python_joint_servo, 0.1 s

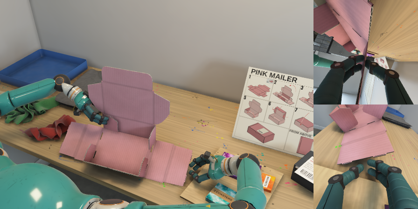R joints 87 98 -70 93 160 -62 -24, 520 -290 31, 10 83 -55, 95 9 30, 7, tips 0 -13 145, 12 11 147, -12 12 146. L joints 91 77 -45 101 136 -58 -132, 530 95 135, 0 -87 -49, 98 11 -19, 0, tips 0 4 144, 12 -10 146, -12 -14 144. Torso joints 313. Base. Camera -320 -630 954, 71 41 -57, 47 -88 -4
right.servo_j([1.514, 1.717, -1.216, 1.615, 2.795, -1.074, -0.425])
right.gripper.move(0.007)
right.move_thumb(0.000, -0.013, 0.145)
right.move_index(0.012, 0.011, 0.147)
right.move_middle(-0.012, 0.012, 0.146)
left.servo_j([1.586, 1.349, -0.785, 1.770, 2.370, -1.019, -2.299])
left.gripper.move(0.000)
left.move_thumb(0.000, 0.004, 0.144)
left.move_index(0.012, -0.010, 0.146)
left.move_middle(-0.012, -0.014, 0.144)
torso.move(0.313)
base.move(0.000, 0.000, 0.000)

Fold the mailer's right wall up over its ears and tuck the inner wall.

right.servo_j([1.437, 1.695, -1.160, 1.645, 2.860, -1.033, -0.481])
right.move_index(0.012, 0.012, 0.146)
left.servo_j([1.586, 1.349, -0.784, 1.769, 2.372, -1.019, -2.299])
left.gripper.move(0.001)
left.move_thumb(0.000, -0.018, 0.131)
left.move_index(0.012, 0.013, 0.134)
left.move_middle(-0.012, 0.003, 0.137)
